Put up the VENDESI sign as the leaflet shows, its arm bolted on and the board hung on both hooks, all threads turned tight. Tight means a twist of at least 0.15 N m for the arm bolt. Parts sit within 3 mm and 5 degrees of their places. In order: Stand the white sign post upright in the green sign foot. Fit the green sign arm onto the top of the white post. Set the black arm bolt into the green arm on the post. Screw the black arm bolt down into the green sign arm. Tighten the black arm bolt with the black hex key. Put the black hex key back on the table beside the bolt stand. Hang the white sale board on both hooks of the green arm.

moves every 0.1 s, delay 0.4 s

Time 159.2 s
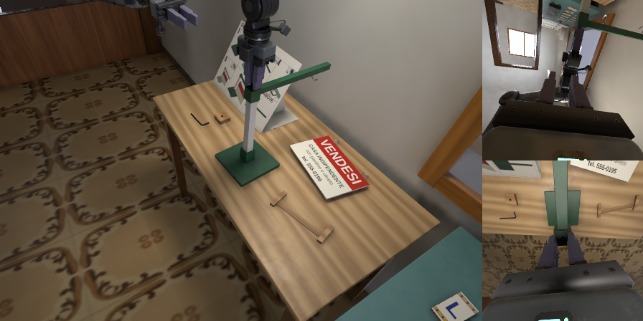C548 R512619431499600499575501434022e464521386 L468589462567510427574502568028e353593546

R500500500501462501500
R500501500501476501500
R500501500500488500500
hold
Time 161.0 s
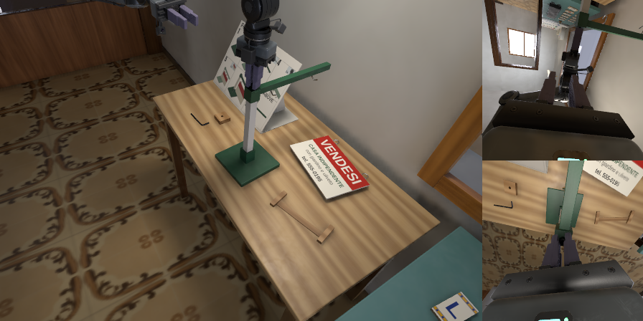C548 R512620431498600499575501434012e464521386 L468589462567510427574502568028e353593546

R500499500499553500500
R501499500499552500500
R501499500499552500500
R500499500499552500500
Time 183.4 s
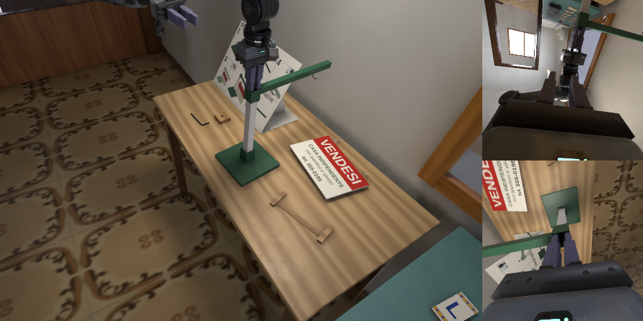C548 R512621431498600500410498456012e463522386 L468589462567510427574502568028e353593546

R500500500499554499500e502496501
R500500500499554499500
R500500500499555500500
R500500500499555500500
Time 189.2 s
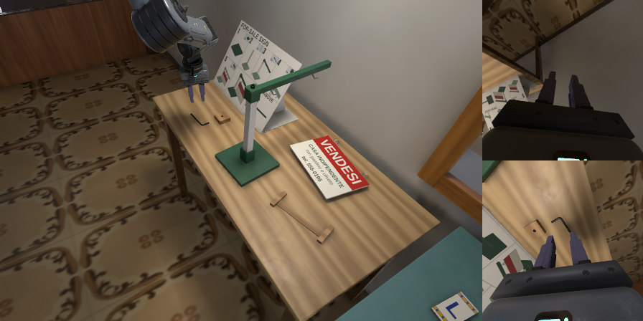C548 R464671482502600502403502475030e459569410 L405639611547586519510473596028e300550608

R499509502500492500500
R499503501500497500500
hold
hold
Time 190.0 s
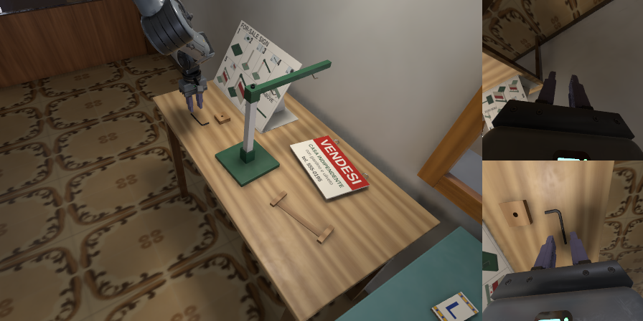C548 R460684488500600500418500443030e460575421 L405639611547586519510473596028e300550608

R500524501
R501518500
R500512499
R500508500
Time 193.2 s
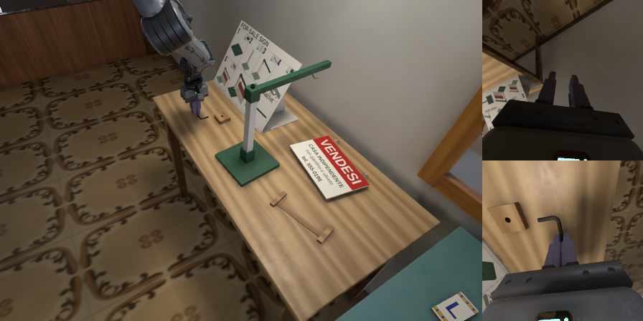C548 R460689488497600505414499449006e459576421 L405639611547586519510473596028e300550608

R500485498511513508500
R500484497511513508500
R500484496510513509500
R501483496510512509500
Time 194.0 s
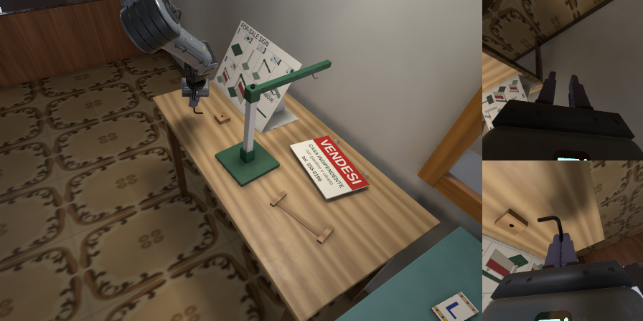C548 R459676487483590540402488485006e455565403 L405639611547586519510473596028e300550608

R504480492511512510500
R504479491510512510500
R505479490510512510500
R506479490511512510500
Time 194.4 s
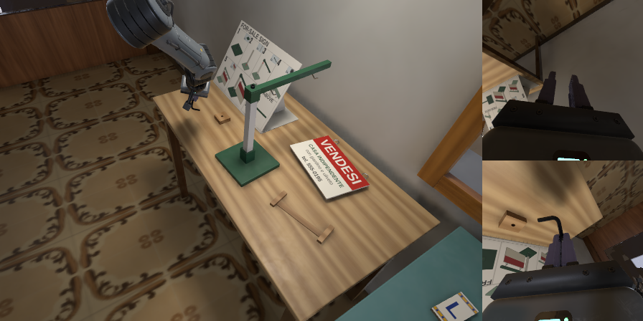C548 R460668485481580557403476501006e453559396 L405639611547586519510473596028e300550608

R506479489511512510500
R507478488510512510500
R508477487510512510500
R509476487510512510500
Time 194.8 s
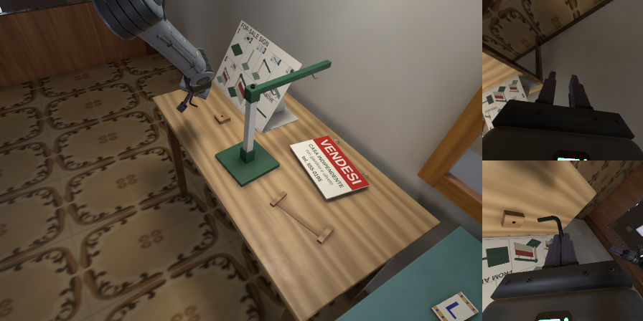C548 R462659481482566573409461513006e451552390 L405639611547586519510473596028e300550608

R510476486510512510500
R512476485511512510500
R513476483511512510500e497488494
R514476482510512510500
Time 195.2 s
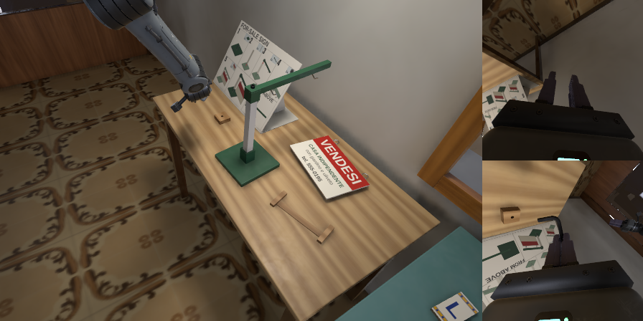C548 R465649475488551585419445522006e448545385 L405639611547586519510473596028e300550608

R516475482510512511500
R518475481510511511500
R519476479510511511500
R522476478510512511500
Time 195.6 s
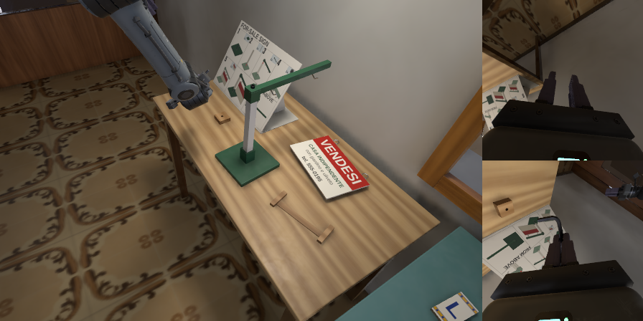C548 R469638468498536593433430525006e446539382 L405639611547586519510473596028e300550608

R524476477510512511500
R527476477510512511500
R530477475510512512500
R534478473510512512500
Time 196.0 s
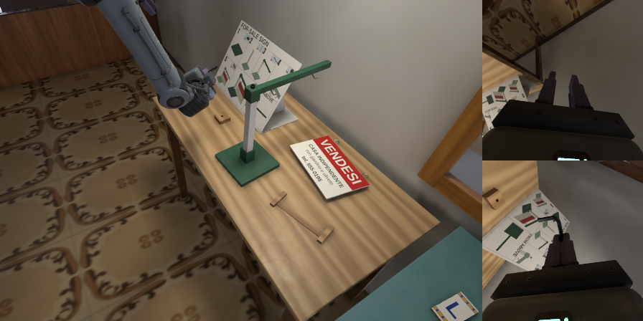C548 R477627459509522597450417523006e444534380 L405639611547586519510473596028e300550608

R537479473509512512500
R540481472508512512500
R544484472508512512500
R547489473507511512500
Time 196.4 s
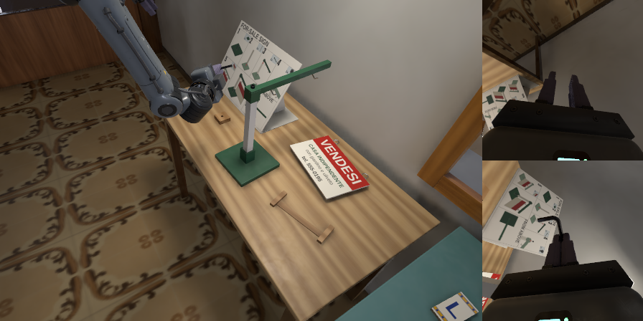C548 R488617448524510597468407517006e438534378 L405639611547586519510473596028e300550608

R547494475506510511500
R538500481504508508500
R526506489502505505500
R513506495501503503500
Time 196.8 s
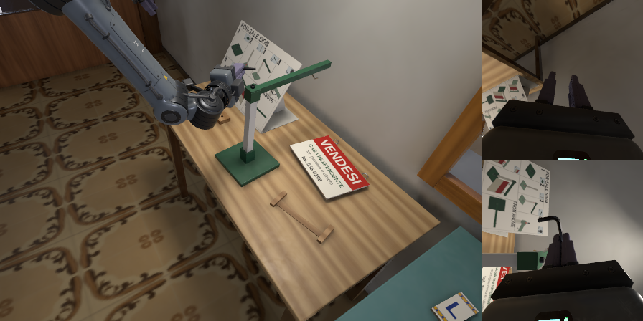C548 R505608435539503592488401508006e430538377 L405639611547586519510473596028e300550608

hold
hold
hold
R500502500
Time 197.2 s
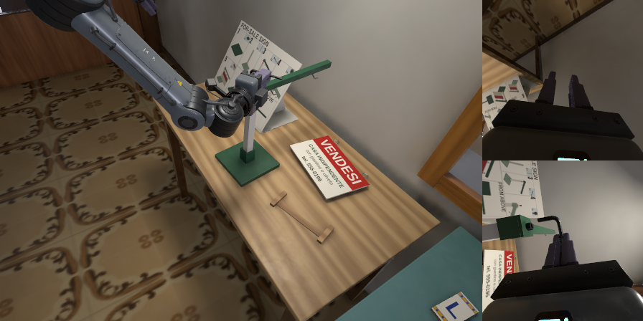C548 R521608426549502587501400501006e431545380 L405639611547586519510473596028e300550608

R500505499
R500505499
R500503499
R500502500
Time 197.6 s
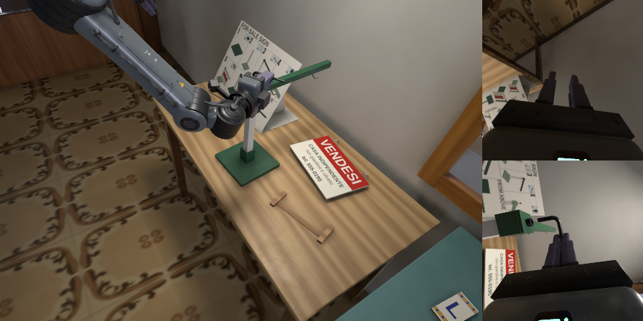C548 R522608426550502587502400501006e431545380 L405639611547586519510473596028e300550608

hold
hold
hold
R500500500499499499500
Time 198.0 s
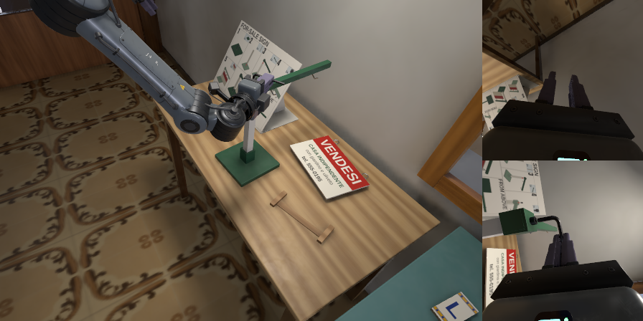C548 R522610425550502587502400501006e431547381 L405639611547586519510473596028e300550608

hold
R500501499
hold
R500502500
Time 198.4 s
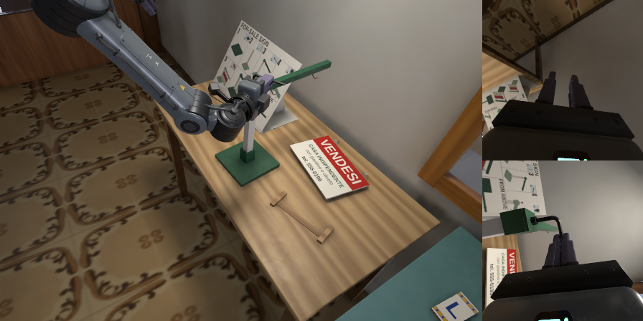C548 R522610425550502587502400501006e431547381 L405639611547586519510473596028e300550608

R500502500500501500500
R499503499500504500500
R498503498500507500500e486502498
R497503496499512500500
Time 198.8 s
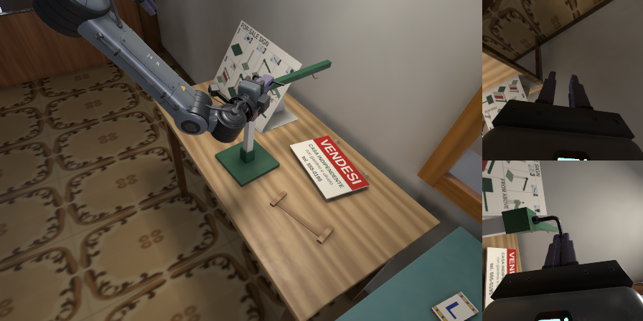C548 R522611425549502587501400502006e431547381 L405639611547586519510473596028e300550608

R496503495499514500500
R497503498499506500500
R499503501499497500500
hold
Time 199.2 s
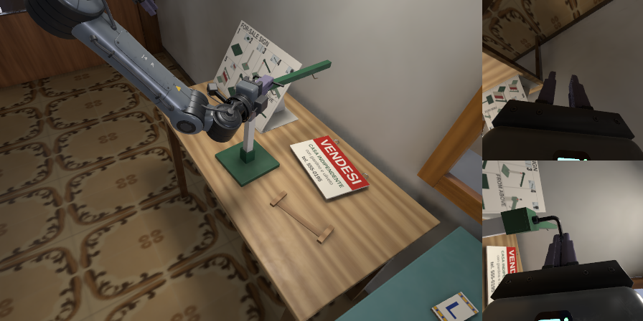C548 R522611425556501583501400501006e428548381 L406639611547586519510473596028e300550608

hold
hold
R497503498499507500500
R495503495499514500500
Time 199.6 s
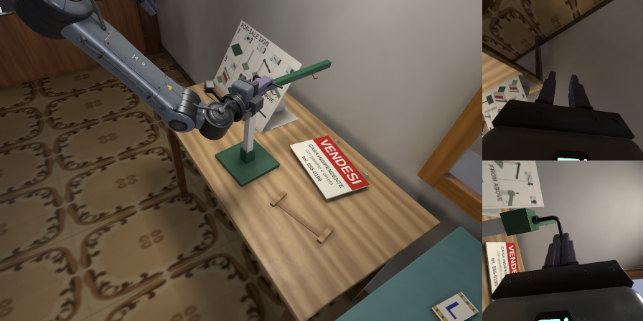C548 R521611424560501580501400501006e424548381 L406639611547586519510473596028e300550608

R493503495499518500500
R494503495498517500500
R496503496498510500500
R497503498
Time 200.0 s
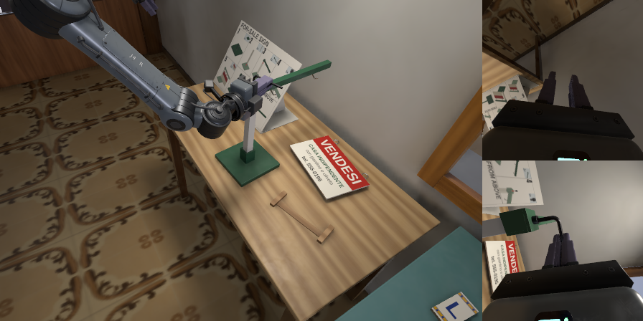C548 R521611423566501575501400501006e423548381 L406639611547586519510473596028e300550608

R498503499499501500500
hold
hold
hold
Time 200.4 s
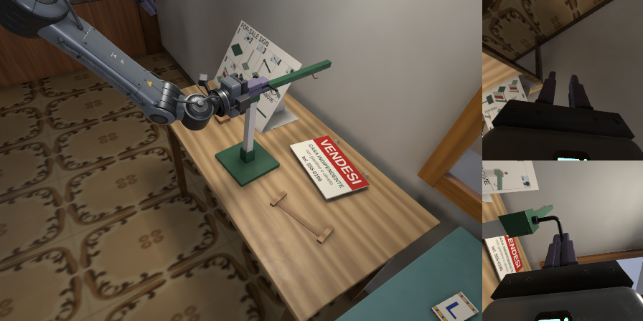C548 R519611422579501562501400501006e414548381 L405639611547586519510473596028e300550608

R496503499498507501500
R494503497498515501500e484500501
R492503496499518500500e479504504
R492503496499517500500e479507506
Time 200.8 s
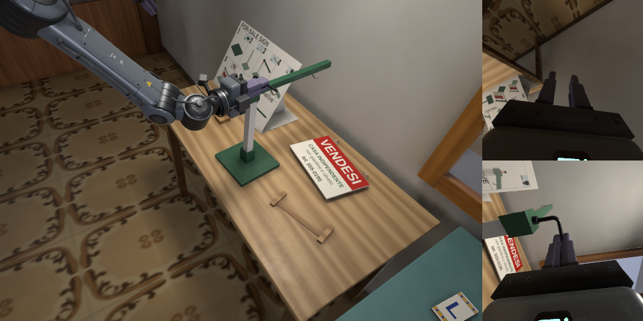C548 R519611422579501561500400501006e413549381 L406639611547586519510473596028e300550608

R494503497499510501500
hold
hold
hold
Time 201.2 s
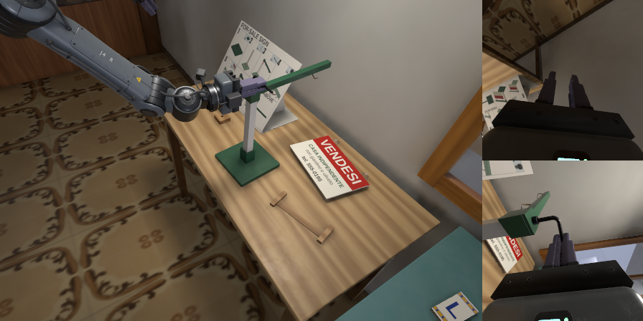C548 R518611421590501543500400501006e408549382 L405639611547586519510473596028e300550608

R496503500499508500500
R493503498499515500500
R491503499499518500500
R492502498499517501500
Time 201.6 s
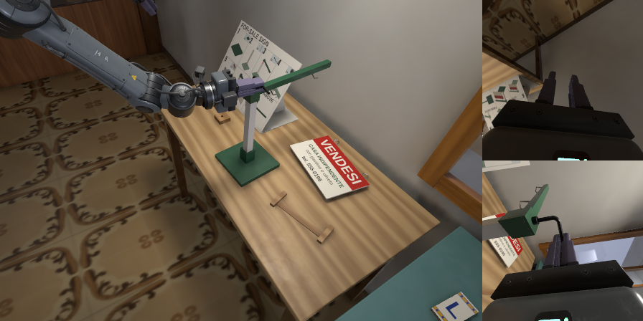C548 R517611420592501538501400501006e404550383 L406639611547586519510473596028e300550608

R496500499500510500500
R499500500500504500500
hold
hold
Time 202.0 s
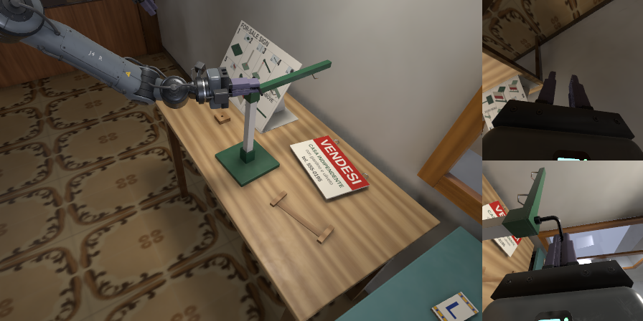C548 R514612420598501518501400502006e398555387 L405639611547586519510473596028e300550608

R502501500500496500500
R504502500500493500500
R503501500
R500500500500501500500
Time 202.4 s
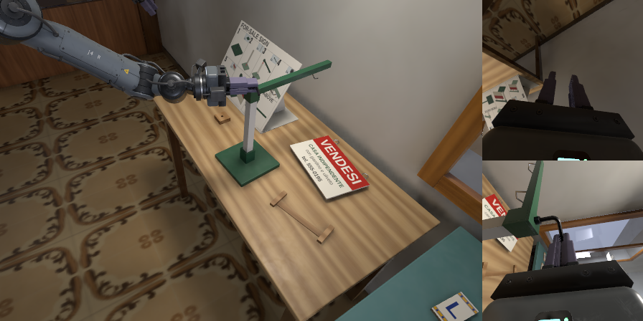C548 R513612419599502512502400502006e395557390 L405639611547586519510473596028e300550608

R497500500500508500500e494508507
R494500500500515500500
R493500499500518499500
R493500500500518499500
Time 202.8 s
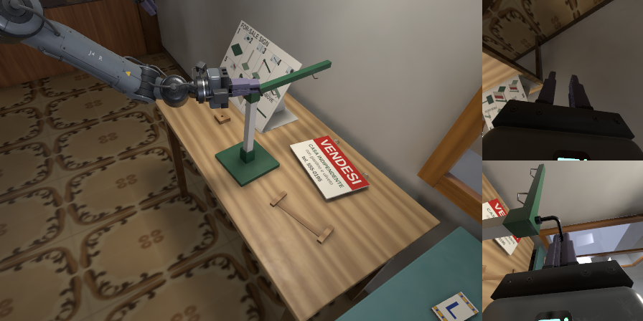C548 R515612419598502518501400502006e397556388 L405639611547586519510473596028e300550608

R494500500500517500500
R494500500500516500500
R495500501500513499500e495519522
R496500501500510499500
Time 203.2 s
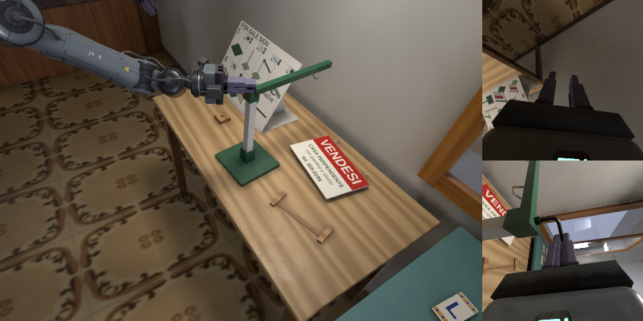C548 R512612419600501496501400502006e392562394 L405639611547586519510473596028e300550608

R497500501500506500500
hold
hold
hold
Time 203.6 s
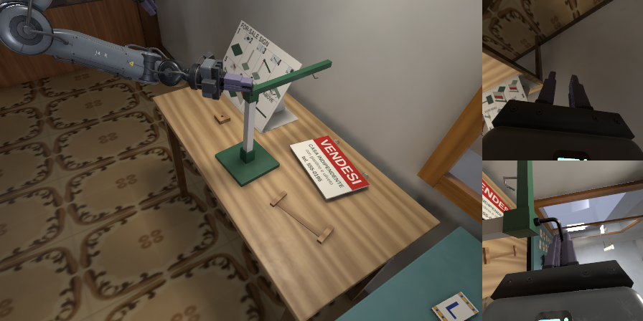C548 R510612419597500475501400502006e388571405 L406639611547586519510473596028e300550608

R501500499500496500510
R502500499500492500508
R503500499500491500500
R503500500500492500500
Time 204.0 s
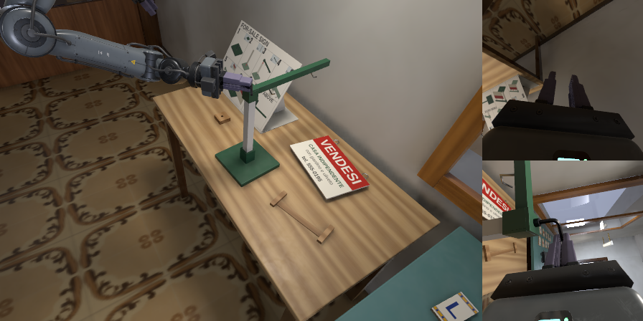C548 R510612420596501472501400502006e388573407 L405639611547586519510473596028e300550608

R502501500500495500500
R501500500501498500500
hold
hold
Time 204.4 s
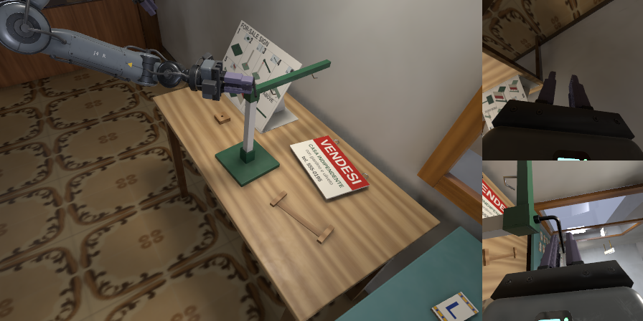C548 R511612419598500482501400502016e389569403 L405639611547586519510473596028e300550608

hold
hold
hold
R502500500500494501500
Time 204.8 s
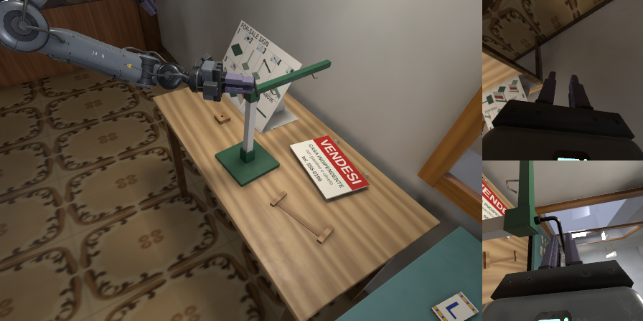C548 R511612419599501485501400501014e389568400 L405639611547586519510473596028e300550608

R504500500500489501500
R504500499500490501500
R503500501500493500500
hold
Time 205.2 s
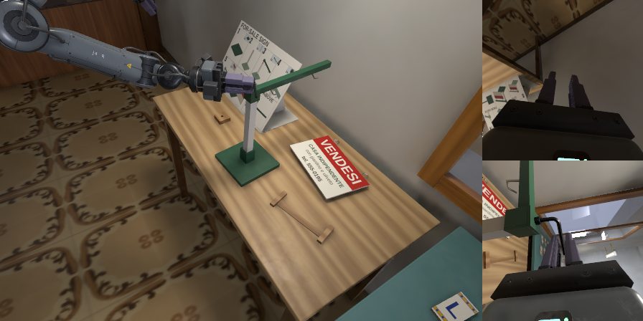C548 R511612420599501487501400501014e389568400 L405639611547586519510473596028e300550608

R501500500500499500500
hold
R500500500500500500486
hold
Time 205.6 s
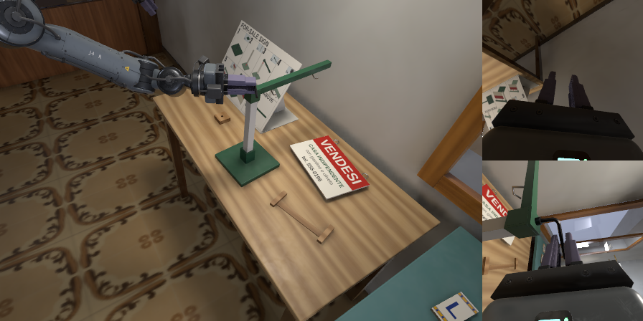C548 R513612419600502500502400502014e392562394 L405639611547586519510473596028e300550608

hold
hold
hold
hold
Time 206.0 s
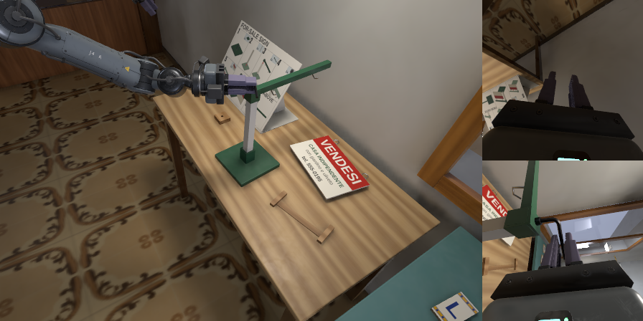C548 R513612419600502500502400501014e392562394 L405639611547586519510473596028e300550608

R500499499
R500498499
R500495500
R500493500
R500494500
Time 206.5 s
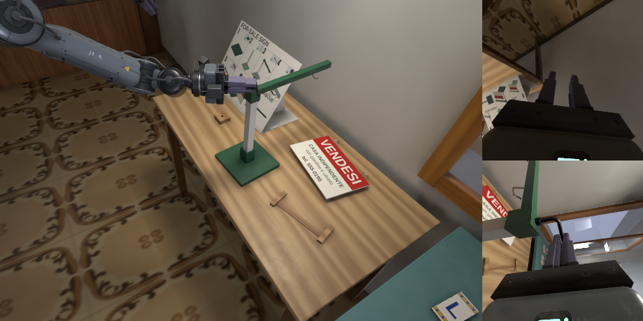C548 R513612419600502500502400501006e392562394 L405639611547586519510473596028e300550608

R500497500
hold
hold
hold
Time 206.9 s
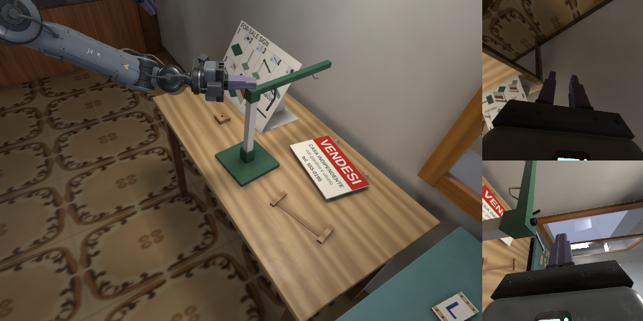C548 R513610419600502500502400501000e392561393 L405639611547586519510473596028e300550608

R498500500500500500518
R496500500
R497503500
R499505500
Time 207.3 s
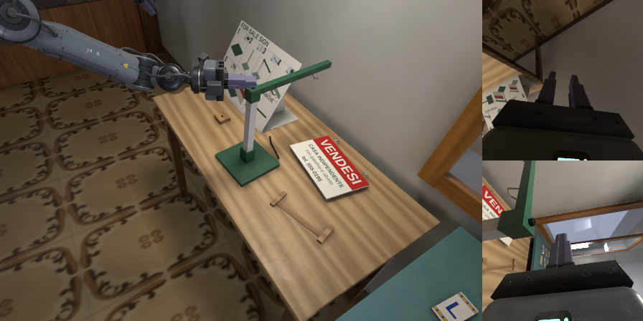C548 R513609419600502500502400501000e392560393 L405639611547586519510473596028e300550608

R501506500
R501505500
R500503500
hold
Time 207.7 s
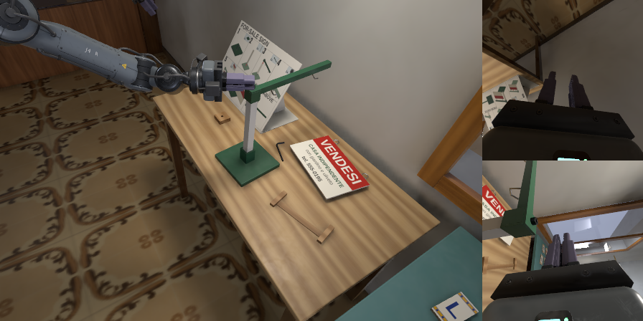C548 R512610419600502500502400501015e391560393 L405639611547586519510473596028e300550608

hold
R500500500
R500500500500501500496
R501500500500503500500
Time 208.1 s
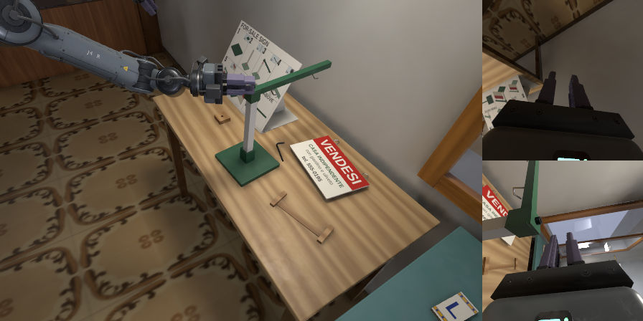C548 R512612419600502500502400501018e391561394 L405639611547586519510473596028e300550608

R502500499500505500500
R503500499500505500500
R502500499500504500500
hold
hold
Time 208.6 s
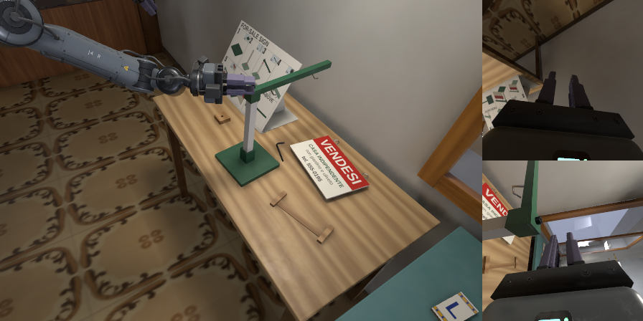C548 R512612419600502497502400501018e391562395 L405639611547586519510473596028e300550608

R500499500500500500486
hold
hold
hold
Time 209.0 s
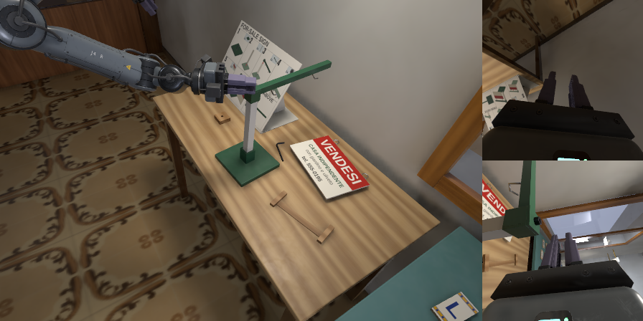C548 R513612419600502492502400501014e391565397 L405639611547586519510473596028e300550608

hold
R500499500
R500497500
R501494500
R501493500
R500495500
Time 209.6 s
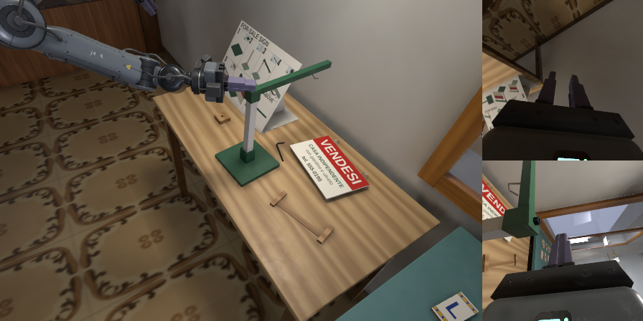C548 R513612419600502492502400501000e390565397 L405639611547586519510473596028e300550608

hold
hold
hold
R498500500500500500518
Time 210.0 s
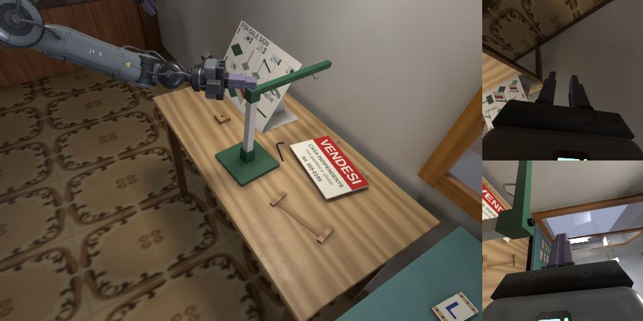C548 R513609419600502492502400501000e390564396 L405639611547586519510473596028e300550608

R496500500
R497503500
R499505500
R500506500
R500506500
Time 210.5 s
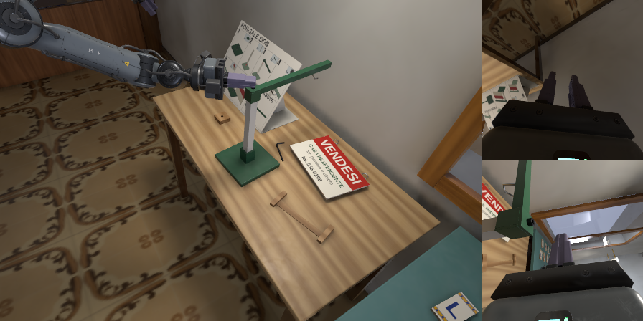C548 R512609419600502492502400501000e390563396 L405639611547586519510473596028e300550608

R500504500
hold
hold
R502500500500500500496
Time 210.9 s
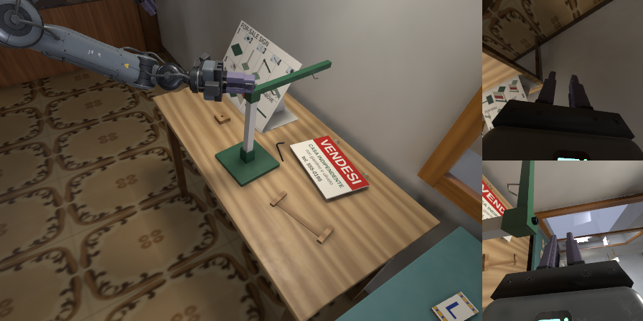C548 R512611419600502492502400501018e389564397 L405639611547586519510473596028e300550608

R504500499
R504500499
R503500500500499500500
hold
hold
